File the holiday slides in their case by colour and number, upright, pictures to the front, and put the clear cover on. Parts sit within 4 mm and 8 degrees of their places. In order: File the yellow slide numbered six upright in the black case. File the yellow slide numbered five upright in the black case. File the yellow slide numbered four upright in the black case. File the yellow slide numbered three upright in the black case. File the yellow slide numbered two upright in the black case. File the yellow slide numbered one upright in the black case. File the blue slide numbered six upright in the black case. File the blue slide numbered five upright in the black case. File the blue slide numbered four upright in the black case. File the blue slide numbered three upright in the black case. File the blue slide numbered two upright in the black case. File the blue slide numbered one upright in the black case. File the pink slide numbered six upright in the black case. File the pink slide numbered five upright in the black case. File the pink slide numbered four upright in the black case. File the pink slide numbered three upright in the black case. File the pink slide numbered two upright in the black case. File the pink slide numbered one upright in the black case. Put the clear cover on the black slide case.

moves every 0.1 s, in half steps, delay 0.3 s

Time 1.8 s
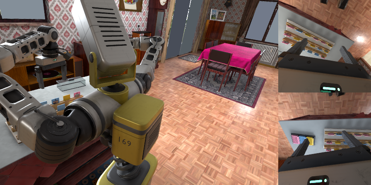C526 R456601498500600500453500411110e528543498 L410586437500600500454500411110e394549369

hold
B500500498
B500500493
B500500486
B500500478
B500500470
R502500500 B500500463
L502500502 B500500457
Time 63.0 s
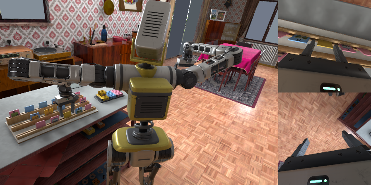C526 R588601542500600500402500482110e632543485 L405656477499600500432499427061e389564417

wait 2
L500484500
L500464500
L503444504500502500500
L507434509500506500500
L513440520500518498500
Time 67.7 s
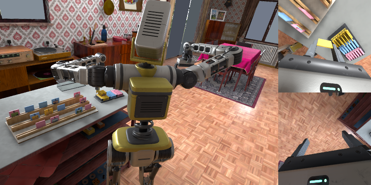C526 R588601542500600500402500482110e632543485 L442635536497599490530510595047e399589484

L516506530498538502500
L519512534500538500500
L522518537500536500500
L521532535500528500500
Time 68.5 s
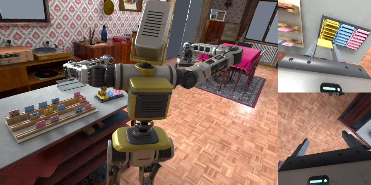C526 R588601542500600500402500482110e632543485 L450640549491599492572512568047e410590496

L500524498
L500514500
hold
hold
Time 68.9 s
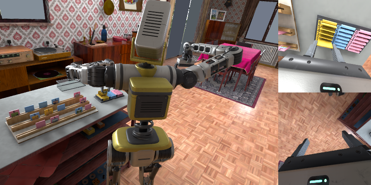C526 R588601542500600500402500482110e632543485 L451649551491599492574512566047e413593497

hold
L500502500
L500506498e498496500
L500510498500502500500
L502510502
L505510503
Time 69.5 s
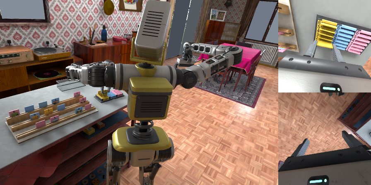C526 R588601542500600500402500482110e632543485 L451651551491599492574512566047e413594497

L502510502502500500500
L500512500504500497500
L498512500505500495500
L498510500507500493500
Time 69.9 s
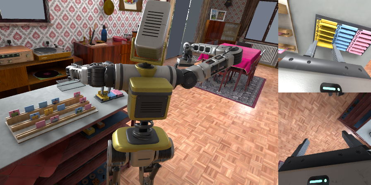C526 R588601542500600500402500482110e632543485 L451653551491599491575513565047e413594498

L498510500507500493500
L498510500507500493500
L498510500507500493500
L498510500507500493500
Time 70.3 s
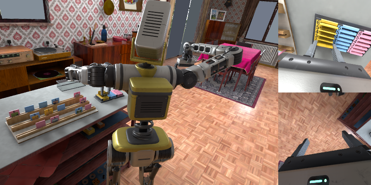C526 R588601542500600500402500482110e632543485 L451655550493600494575509566047e411596495

hold
hold
L500500500500500500500
hold
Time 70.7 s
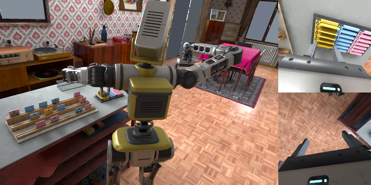C526 R588601542500600500402500482110e632543485 L451657550499600499575501566047e409597492

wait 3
L500500500500500500510
L500500500500500500506
hold
hold
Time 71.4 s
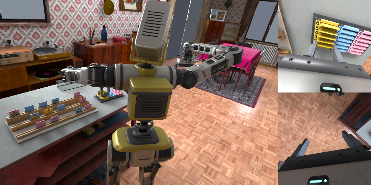C526 R588601542500600500402500482110e632543485 L451657550500600500575500566047e408597492

L500494500
L500482500
L498464498
L493446493
L478438477
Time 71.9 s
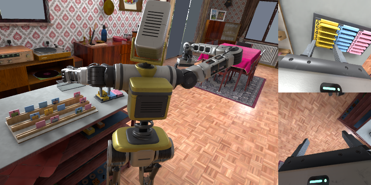C526 R588601542500600500402500482110e632543485 L451656550500600500575500566053e408597492

L457442454
L438454436500498500500
L431472425500496500500
L428486420500496500509
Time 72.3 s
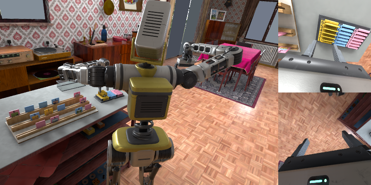C526 R588601542500600500402500482110e632543485 L447645547500600500575500566053e405593490

L428494420498496500500
L426498420
L426500420500498500500
L426500420500496500500
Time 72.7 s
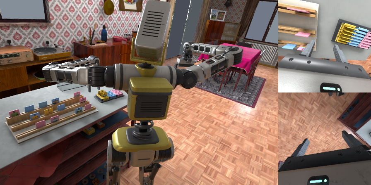C526 R588601542500600500402500482110e632543485 L434639533500600501574499568062e393588473

L428500420
L426500422498496500500
L426500420
L426500420500496500500
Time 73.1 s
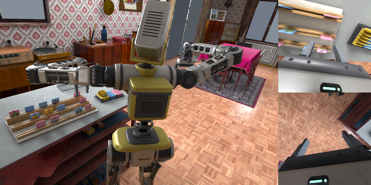C526 R588601542500600500402500482110e632543485 L418639515500600501572499569062e385582451

L428500420500496500500
L426502420500496500500e524462418
L426504420e529466423
L431510425500498500500
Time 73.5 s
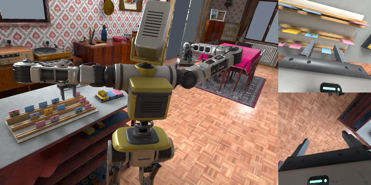C526 R588601542500600500402500482110e632543485 L400639496500600501570500572062e385572429

L438518432
L454524450
L476526473
L493522493
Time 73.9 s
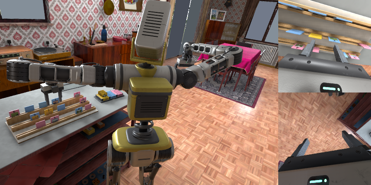C526 R588602542500600500402500482110e632543485 L386640481500600501569499573062e391564412

hold
L500504500
hold
hold
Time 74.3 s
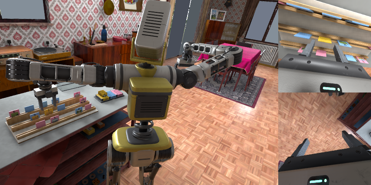C526 R588601542500600500402500482110e632543485 L380645475500600500569500573062e393562409

hold
L498514502500498500500
L498528500
L498532500
L500528500
L500516500
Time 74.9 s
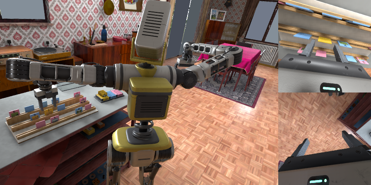C526 R588601542500600500402500482110e632543485 L380646475500600501568500573062e393562410

hold
hold
L500500500500500500482
hold
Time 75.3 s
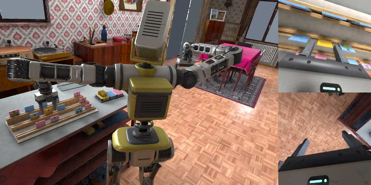C526 R588601542500600500402500482110e632543485 L380652475500600500568500573062e391563412

hold
hold
hold
L500500500500500500495
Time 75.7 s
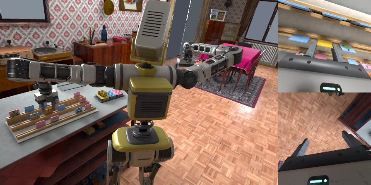C526 R588601542500600500402500482110e632543485 L380652475500600500568500573047e391563412

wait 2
L500484500
L500466502
L503444504
L510430511
L531432530498500502500
L552442551496502503500
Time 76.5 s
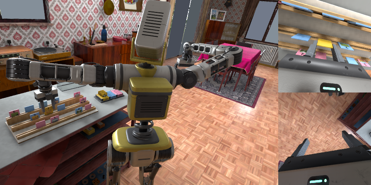C526 R588601542500600500402500482110e632543485 L380647475500600500568500573047e392562411

L566460567
L573476574498502500500
L576490578498504502500
L576498578496504503500
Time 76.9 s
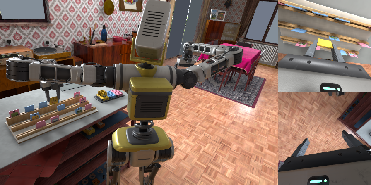C526 R588601542500600500402500482110e632543485 L388634483498600499569502573047e392562412

L576500578496504503500
L574500578
L576502578498502502500e500546613
L576502576498504502500
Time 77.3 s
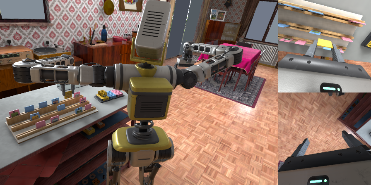C526 R588601542500600500402500482110e632543485 L404632499497600497570505571047e385571429

L576500578498504502500
L576500576498504502500
L576500576496504503500
L576502576496504503500
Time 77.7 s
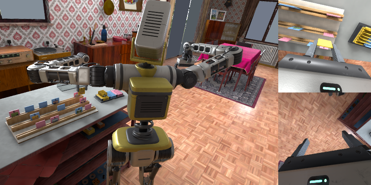C526 R588601542500600500402500482110e632543485 L418632514495600496572507570047e386582454

L578506578498504502500e557498603
L576514576500502502500e560490592
L569528573500502502500
L562542564498502502500
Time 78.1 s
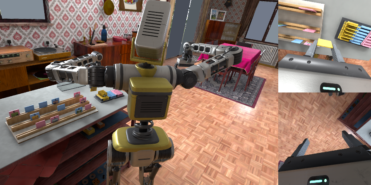C526 R588601542500600500402500482110e632543485 L437632532493599493573510567047e395588478

L543552542
L524554523
L507546507
L500536502
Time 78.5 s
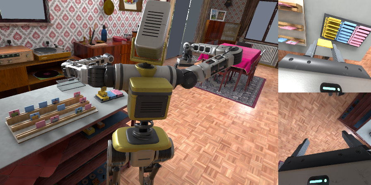C526 R588601542500600500402500482110e632543485 L451639547490599491574513566047e409588495

L498528500
L500522498
L500514498
hold
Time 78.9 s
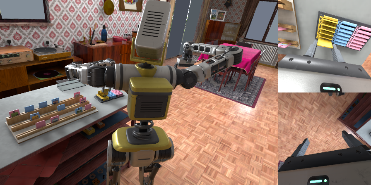C526 R588601542500600500402500482110e632543485 L453647548491599492574513566047e412593497

hold
hold
L500500500500502500500
L502502500
L502506498
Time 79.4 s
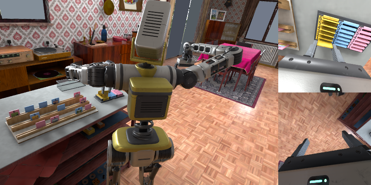C526 R588601542500600500402500482110e632543485 L453650548491599492574512566047e412594497

L502508498
L500510500
L503510504
L503510504
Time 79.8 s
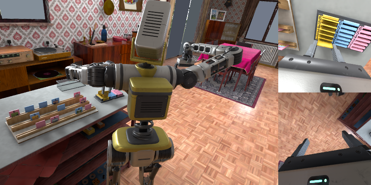C526 R588601542500600500402500482110e632543485 L453651548491599492575512565047e412595497

L500510500502500500500
L500512500506500497500
L498512500507500493500
L498510500507500493500
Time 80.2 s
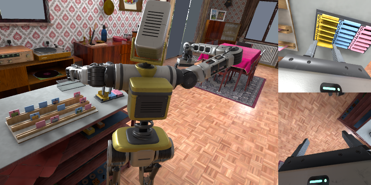C526 R588601542500600500402500482110e632543485 L453653548490599491575513565047e413595497

L498510500507500493500
L498510500507500493500
L498510500507500491500
L498508500505500493500
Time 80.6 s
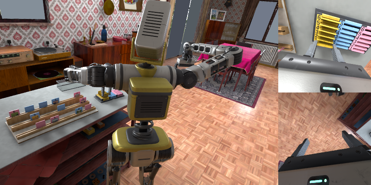C526 R588601542500600500402500482110e632543485 L453655548495600496575507566047e411597494

hold
hold
L500500500
hold
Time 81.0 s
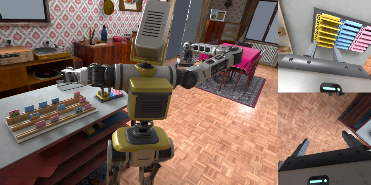C526 R588601542500600500402500482110e632543485 L453657548500600500575500566047e408598491

hold
hold
L500500500500500500510
L500500500500500500506
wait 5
L500490500
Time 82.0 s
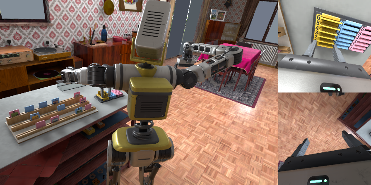C526 R588601542500600500402500482110e632543485 L453657548500600500575500566052e408598491

L500478500
L495460495
L492448485
L478448461
